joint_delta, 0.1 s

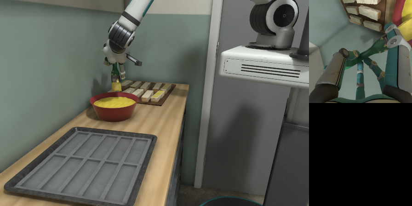R joints -36 39 107 -84 60 52, 637 158 1045, 67 -58 -47, 66 75 1, 18, tips 0 -17 147, 89 -29 145, 10 13 146, -11 14 147, -96 -31 142. Torso joints 764. Base. Camera -24 902 1205, 49 -80 -34, -85 -52 2

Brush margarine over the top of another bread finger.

R519470541530512509485t500530479i501500500m503479491r498476488l500500500 B500500500
